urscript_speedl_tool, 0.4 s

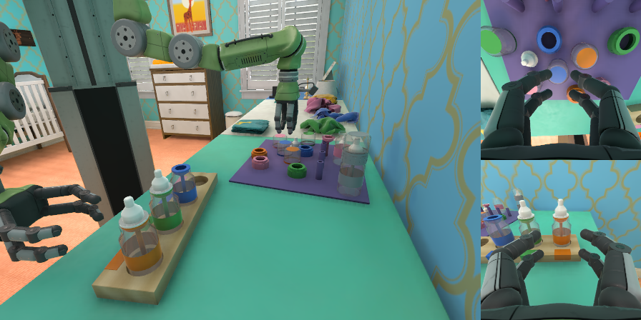R -273 226 292, 98 14 -15, -15 0 -99, 61, tips 18 -38 147, 18 38 147, -18 38 147, -18 -38 147. L 145 217 745, 0 100 0, -40 0 -92, 28, tips 18 22 147, 18 -22 146, -18 -22 146, -18 22 147. Base. Camera 322, -2 40 92, 100 5 0

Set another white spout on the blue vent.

speedl(in_tool([0.000, 0.000, 0.000, 0.00, 0.00, 0.00]), a=5) # right
rq_move(132) # right
set_thumb([0.000, 0.000, 0.000]) # right
set_index([0.000, 0.000, 0.000]) # right
set_middle([0.000, 0.000, 0.000]) # right
set_ring([0.000, 0.000, 0.000]) # right
speedl(in_tool([0.037, -0.128, 0.030, -0.02, -0.01, -0.72]), a=5) # left
rq_move(199) # left
set_thumb([0.000, 0.000, 0.000]) # left
set_index([0.000, 0.000, 0.000]) # left
set_middle([0.000, 0.000, 0.000]) # left
set_ring([0.000, 0.000, 0.000]) # left
set_base([0.000, 0.000, 0.000])
